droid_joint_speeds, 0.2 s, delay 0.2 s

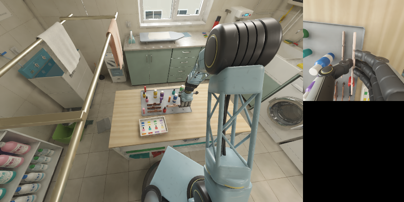R joints -38 37 -14 112 15 33 154, 611 273 110, 1 0 -100, -78 -63 -1, 0, tips 0 -11 175, 30 10 178, 0 10 178, -30 10 178. Torso joints 552. Base. Head 31 53. Camera 3 241 875, 51 31 -80, 51 -86 0

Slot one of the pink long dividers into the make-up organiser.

[0.11, -0.22, 0.32, 0.24, -0.23, -0.13, -0.83, 1.00, 0.000, 0.000, 0.000, 0.000, 0.000, 0.000, 0.000, 0.000, 0.000, 0.000, 0.000, 0.000, 0.000, 0.000, 0.000, 0.00, 0.00, 0.00]
